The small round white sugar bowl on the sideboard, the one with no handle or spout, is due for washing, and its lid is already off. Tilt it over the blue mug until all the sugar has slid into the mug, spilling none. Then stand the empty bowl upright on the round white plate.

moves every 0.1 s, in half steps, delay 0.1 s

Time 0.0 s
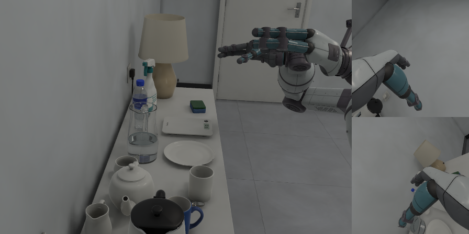C524 R558593608408513463463503593119t521486652i530630654m506630655e653660681 L551548464407510534535539585119t521513652i530370654m506370654e622630383

hold
L495506503t500497501i500503501m500504500
L489516508498502498500t500496501m500502500
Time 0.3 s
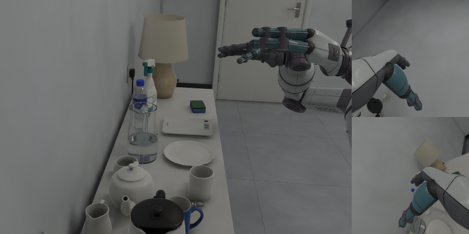C524 R558593608408513463463503593119t521486652i530630654m506630655e653660681 L551548464407510534535539585119t521513652i530371654m506370654e622630383

L474532520497504493500t500486504i500509503m500505501
L461550530495508491500t500499500i500502500m500502500
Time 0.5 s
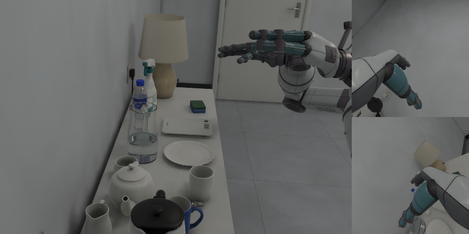C524 R558593608408513463463503593119t521486652i530630654m506630655e653660681 L550551465407511535537539584116t522510653i530373655m506372654e622631383

L451566541492510489500e495524507
L446572544490512486500e492526511
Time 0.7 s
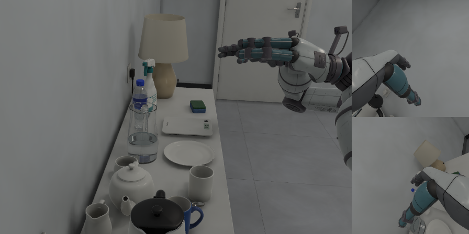C524 R558593608408513463463503593119t521486652i530630654m506630655e653660681 L545557469409515538541540582110t521506654i530377655m506375655e621633384

L444574546490514484500e490526515
L440576547489514482500e490522513
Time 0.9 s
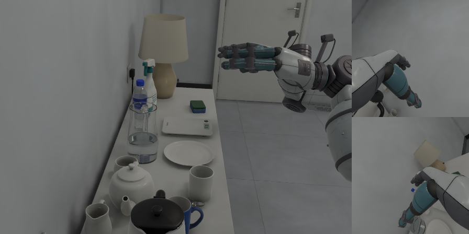C524 R558593608408513463463503593119t521486652i530630654m506630655e653660681 L539565474412522541547540579114t521510653i530375654m506374655e620636385

L440576547489514482500e487518516
L440574545489516482500e487518516
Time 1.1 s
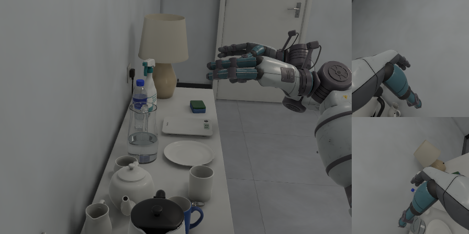C524 R558593608408513463463503593119t521486652i530630654m506630655e653660681 L533574479415529544553540575115t521510653i530375654m506374655e618639387

L442574547487518480500e485516516
L442574547487518480500e482512521
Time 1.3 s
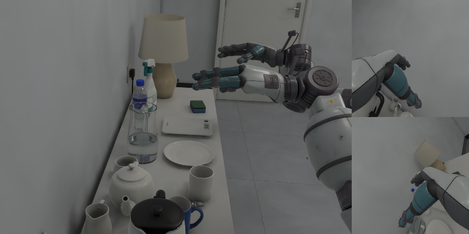C524 R558593608408513463463503593119t521486652i530630654m506630655e653660681 L527582484421537548560539569115t521510653i530375654m506374655e617641389

L440574545487518480500e482510523
L440574547485518477500e477508527
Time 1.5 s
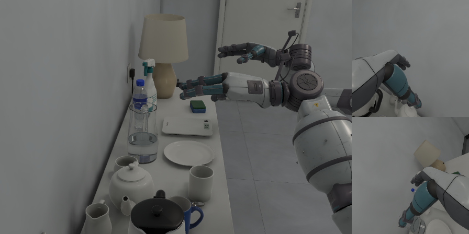C524 R558593608408513463463503593119t521486652i530630654m506630655e652661681 L521591490427546551568538563115t521510653i530375654m506374655e615642391

L440574545485518477500e475506528
L440574547487518478500e472504532
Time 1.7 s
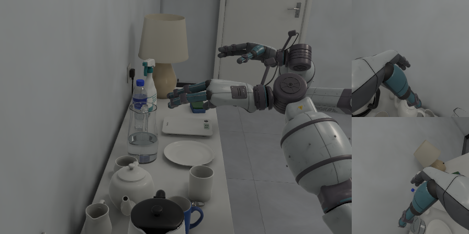C524 R558593608408513463463503593119t521486652i530630654m506630655e653660681 L515599495435554553575535556115t521510653i530375654m506374655e613643394

L438574547487518478500e472504534
L437574549485518479500e469502540
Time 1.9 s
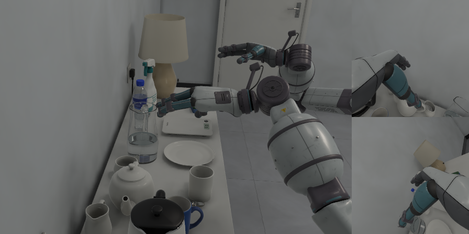C524 R558593608408513463463503593119t521486652i530630654m506630655e652661681 L508608500443562554581531550115t521510653i530375654m506374655e610644397

L440574547485518479500e466500545
L439574549487518480500e466500547
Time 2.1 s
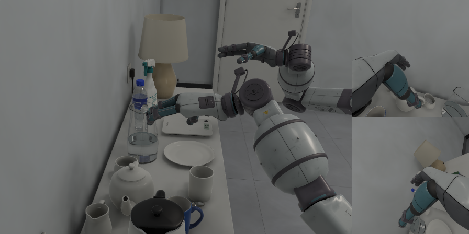C524 R558593608408513463463503593119t521486652i530630654m506630655e653660681 L502616505452569554587527542115t521510653i530375654m506374655e606644401

L439574549487516480500
L439576549487516480500
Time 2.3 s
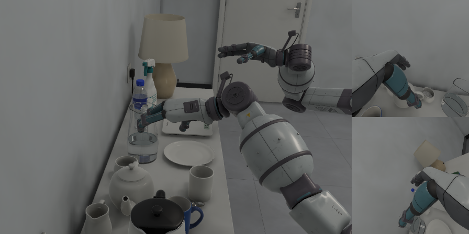C524 R558593608408513463463503593119t521486652i530630654m506630655e653660681 L496625511462575554591522535115t521510653i530375654m506374655e603644406

L439576549487516480500
L439576549489514482500
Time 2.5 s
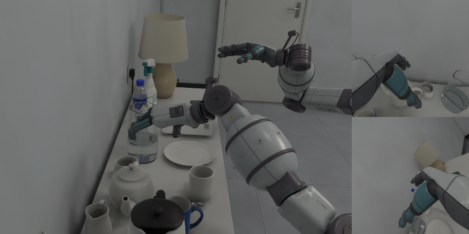C524 R558593608408513463463503593119t521486652i530630654m506630655e652660681 L490633516471581552595516528115t521510653i530375654m506374655e599644413

L441576549488512484500e465496567
L441578549490512486500e466496570
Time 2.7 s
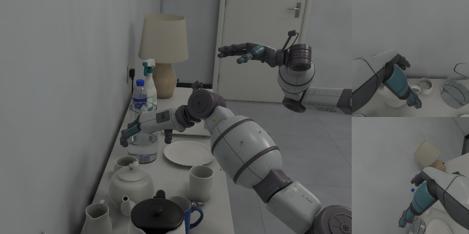C524 R558593608408513463463503593119t521486652i530630654m506630655e652660681 L484642521480584550597510523115t521510653i530375654m506374655e595645420

L446574548490512486500e472502572
L450570545492510489500e474502573
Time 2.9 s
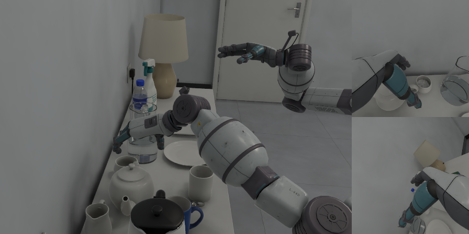C524 R558593608408513463463503593119t521486652i530630654m506630655e652661681 L478650526487587547598505518115t521510653i530375654m506374655e591644428

L464556535493506493500
L478538523497504495500
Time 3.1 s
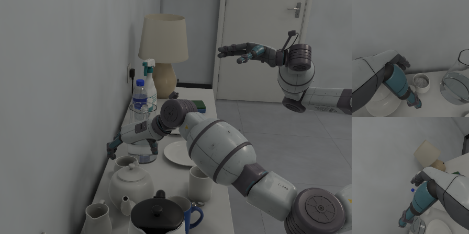C524 R558593608408513463463503593119t521486652i530630654m506630655e652660681 L473658531493589545599501514115t521510653i530375654m506374655e588644436

L490518513
L495506503
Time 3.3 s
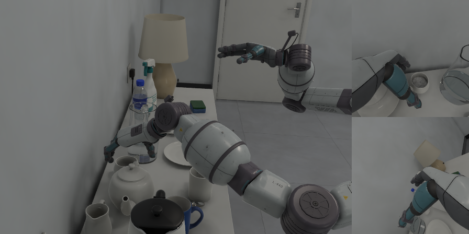C524 R558593608408513463463503593119t521486652i530630654m506630655e653660681 L472661533495589545599499512115t521510653i530375654m506374655e587645440

hold
hold
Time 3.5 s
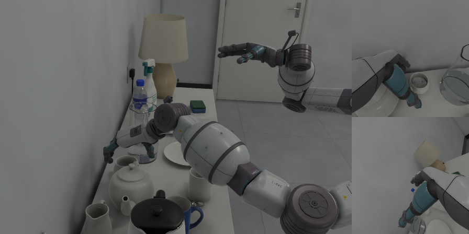C524 R558593608408513463463503593119t521486652i530630654m506630655e653660681 L471662533495589545599500512115t521510653i530375654m506374655e587645441

L500502502
L491512507
L484526514498500500500
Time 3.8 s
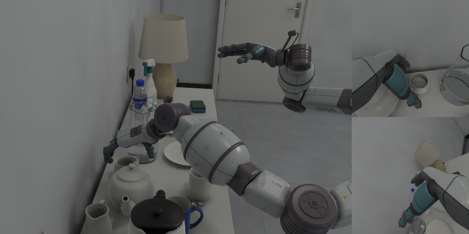C524 R558593608408513463463503593119t521486652i530630654m506630655e653660681 L471662533494589545599500513115t521510653i530375654m506374655e587645441

L480544523
L481558529t500496500i500503500m500502500
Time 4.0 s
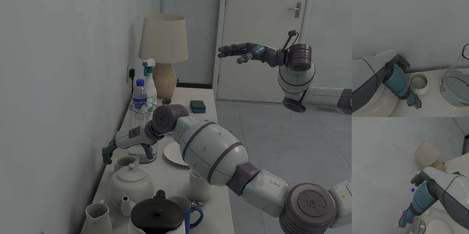C524 R558593607408513463463503593119t521486652i530630654m506630655e653660681 L470664535495590544599500512115t521510653i530375654m506374655e586646443

L487558530t500493500i500506500m500505500
L494548523t500494500i500506500m500505500e499516518
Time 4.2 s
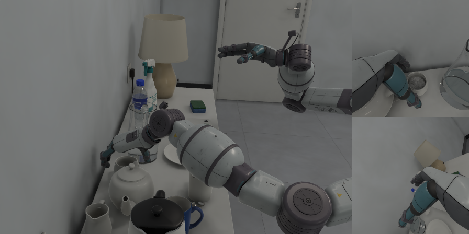C524 R558593608408513463463503593119t521486652i530630654m506630655e652660681 L468670538495590544599500512113t521509653i530376654m506375654e586648447

L497536520t500494500i500505500m500505500e500510510
L498530514t500493500i500506500m500505500
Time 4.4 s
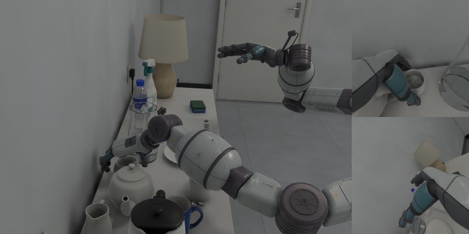C524 R557593608408513463463503593119t521486652i530630654m506630655e652660681 L467676541495590544599499512103t522503653i530381654m506379654e586650450

R500500500 L498520510t500493500i500505500m500505500
L499512504t500493500i500505500m500505500
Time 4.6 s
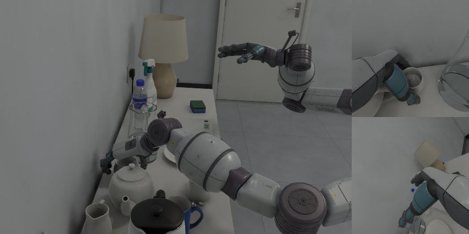C524 R558593608408513463463503593119t521486652i530630654m506630655e652661681 L467679542495590544599500513096t522500653i530384654m506382654e585651451

Lt500494500i500506500m500505500
Lt500499500i500506500m500505500
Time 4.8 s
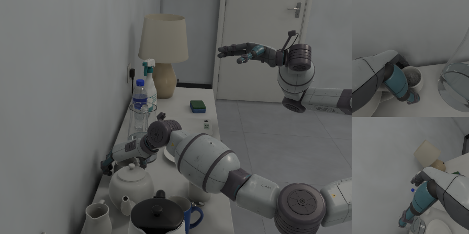C524 R558593608408513463463503593119t521486652i530630654m506630655e652661681 L466680543495590544599500513089t522496653i530387654m506385654e586652451

L500500502i500501500m500505500
Lm500505500
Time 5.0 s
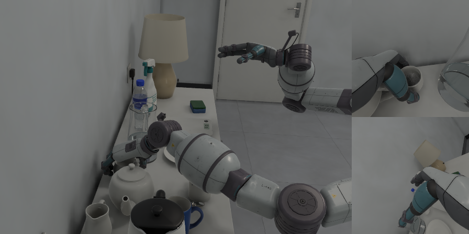C524 R558593608408513463463503593119t521486652i530630654m506630655e652661681 L467681543495590544599500513085t522494653i530389654m506388654e586652451

Lm500505500
L500502500t500498500i500501500m499500500
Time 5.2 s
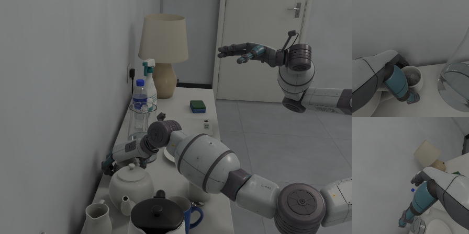C524 R558593608408513463463503593119t521486652i530630654m506630655e652661681 L466681543495590544599500513085t522495653i530389654m506391655e586652451

Lt500486501i500509501m500503500
Lt501474499i500516500m500507499
Lt501466497i500521499m501511499
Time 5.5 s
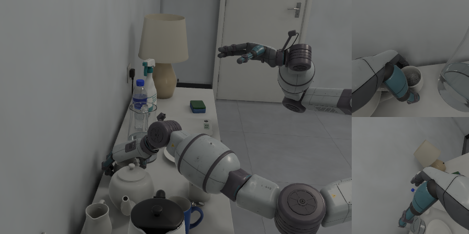C524 R558593608408513463463503593119t521486652i530630654m506630655e652661681 L466681543495590544599500513083t522494653i530390655m506392655e586652451

Li499521499
Li499522499m500512499
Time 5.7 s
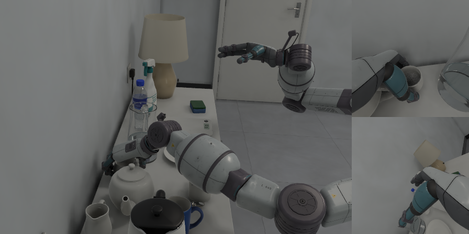C524 R558593608408513463463503593119t521486652i530630654m506630655e652661681 L466681543495590544599500513080t522492653i530391655m506392654e586652451

hold
L500500502
L502496502
L503490505
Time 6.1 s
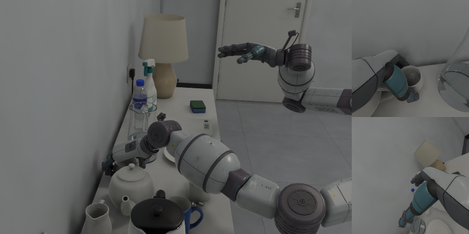C524 R558593608408513463463503593119t521486652i530630654m506630655e652661681 L466681543494590544599500513080t522492653i530391655m505393655e586652451

L505472507
L508450511
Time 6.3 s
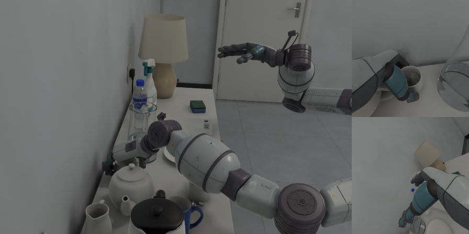C524 R557593608408513463463503593119t521486652i530630654m506630655e652661681 L467680543495590544599500513080t521492653i530391655m505392655e585652451

L512426512
L516412513e494458499
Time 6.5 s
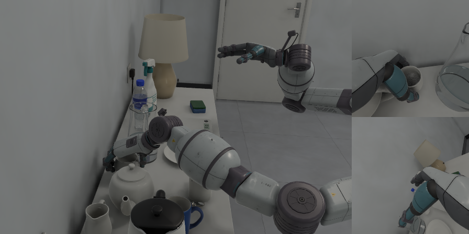C524 R557593608408513463463503593119t521486652i530630654m506630655e652661681 L467676544495590544599500513080t521492653i530391655m505392655e585650452

L519400509500504500500e493450495
L522402502500510500500e495454491
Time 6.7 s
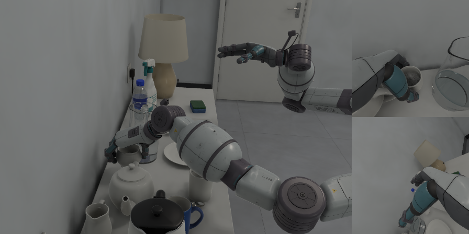C524 R557593608408513463463503593119t521486652i530630654m506630655e652661681 L469666546494590544599500513080t521492653i530391655m505393655e584646452

L522414491500522500500e498464486
L517430484500532502500e499470484
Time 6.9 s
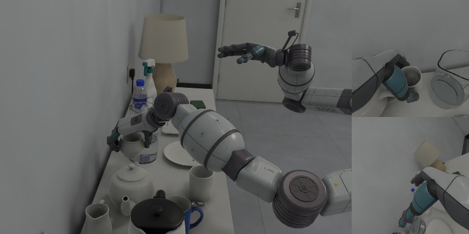C524 R558593608408513463463503593119t521486652i530630654m506630655e653661681 L471656546496590544600500510080t521492653i530391655m505393655e584641451

L514448476500536502500e501480482
L514454474500538502500e503482484
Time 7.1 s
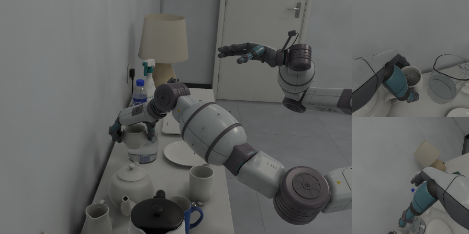C524 R558593608408513463463503593119t521486652i530630654m506630655e653661681 L474648545500590544600501498080t521492653i530391655m505393655e584638449

L515458470500538502500
L515464468500538502500
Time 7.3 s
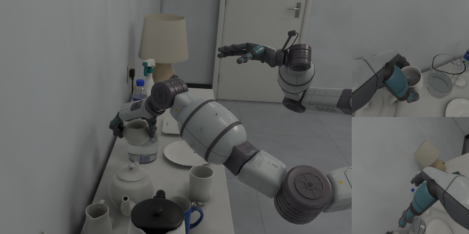C524 R557593608408513463463503593119t521486652i530630654m506630655e653660681 L475644542505590543599502484080t521492653i530391655m505393655e584636447

L516472466501538504500
L514478464499536504500
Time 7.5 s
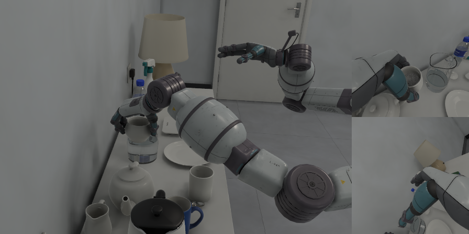C524 R558593608408513463463503593119t521486652i530630654m506630655e653660681 L477640539510590542595503470080t521492653i530391655m505393655e584634446

L512484461499536506500
L512484463499538506500
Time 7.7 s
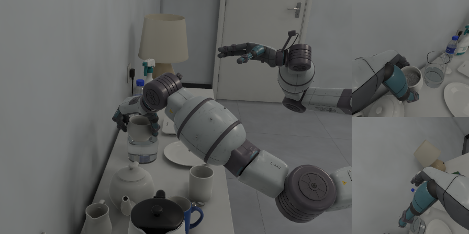C524 R558593608408513463463503593119t521486652i530630654m506630655e653660681 L479637535514591540590505458080t521492653i530391655m505393655e584634446

L512490461499536508500
L512492463497536508500
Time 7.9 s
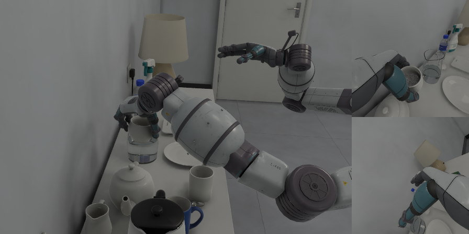C524 R558593608408513463463503593119t521486652i530630654m506630655e653660681 L481636531517591538583507445080t521492653i530391655m505393655e584633445

L512496463496536510500
L512494465496536510500t503467496i498522498m502511498
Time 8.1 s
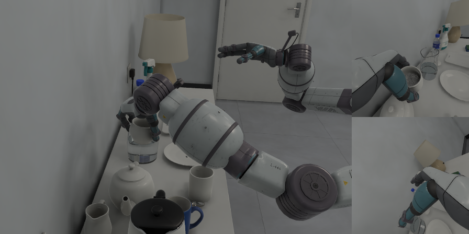C524 R558593608408513463463503593119t521486652i530630654m506630655e653660681 L482635526519592535575509435080t521492653i530392655m505393655e584632446

L512496463494536509500
L512498465494534511500
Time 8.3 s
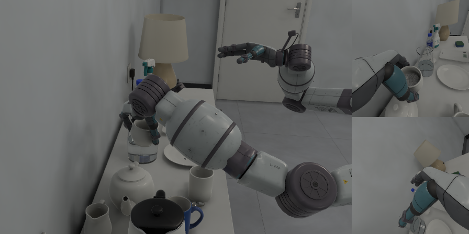C524 R558593608408513463463503593119t521486652i530630654m506630655e653661681 L483635523519593531565512425080t521492653i530391655m505393655e584631446

L511502467494534511500
L512502465492534513500
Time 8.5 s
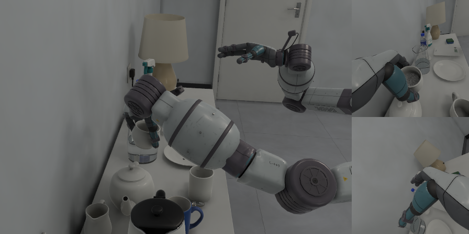C524 R558593608408513463463503593119t521486652i530630654m506630655e653660681 L484635518519595527554513417080t522492653i530392655m506393654e583629447

L511502467492534513500
L511502467492534513500e501476504
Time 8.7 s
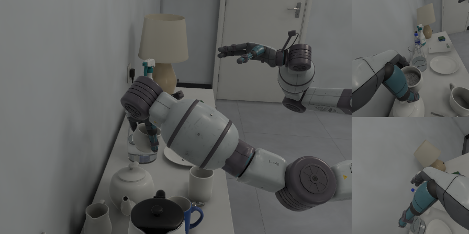C524 R557593608408513463463503593119t521486652i530630654m506630655e653661681 L485636515517596522543513410080t522492653i530392655m506393654e583628448

L511504467492534515500
L512506465489532516500
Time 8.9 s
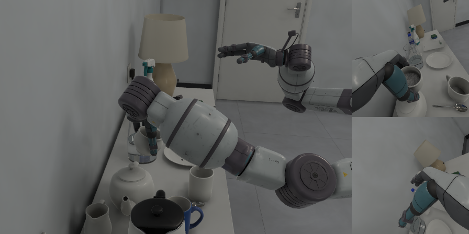C524 R558593608408513463463503593119t521486652i530630654m506630655e653661681 L487636511514597518530513406080t522492653i530392655m506393654e583626448

L511506467489532516500
L511506467489530516500
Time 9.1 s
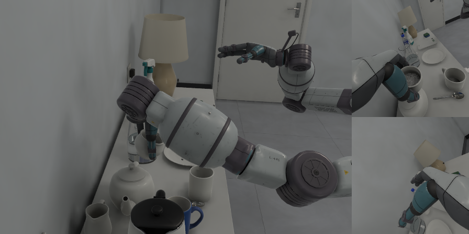C524 R558593608408513463463503593119t521486652i530630654m506630655e653661681 L488637507510599513518511402080t522492653i530392655m506393654e583625447

L511508467487530516500
L514510466487530518500
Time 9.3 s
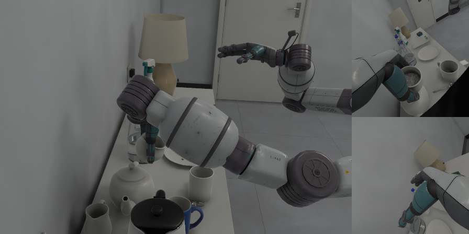C524 R557593608408513463463503593119t521486652i530630654m506630655e653661681 L488638503504600508506508400080t522492653i530392655m506393654e583624446

L513508468487530518500
L512512465485528518500
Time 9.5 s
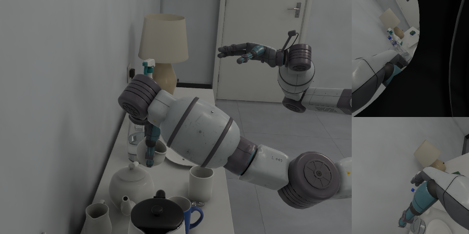C524 R557593608408513463463503593119t521486652i530630654m506630655e653661681 L490639500498600503494503400080t522492653i530392655m506393654e584625445

L512512465485526520500
L512514465485526520500t500467497
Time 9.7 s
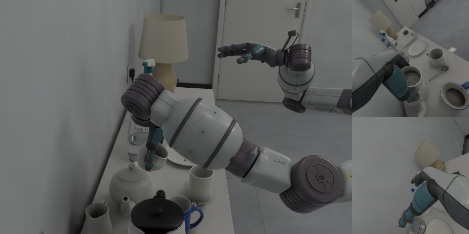C524 R558593607408513463463503593119t521486652i530630654m506630655e653661681 L490641496491600498483497401080t522492653i530392655m506393654e584625442

L514516464485526520500e513510458
L514520464482524521500e516512452
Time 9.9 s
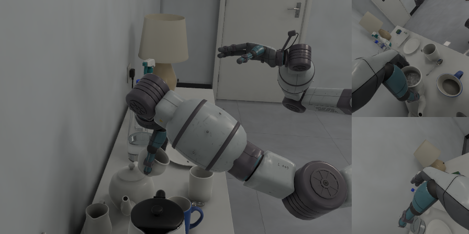C524 R558593608408513463463503593119t521486652i530630654m506630655e653661681 L491642492482598494474490404080t522492653i530392655m506393654e586627438

L514520462482524521500e520516451
L512522463482524521500e520518455
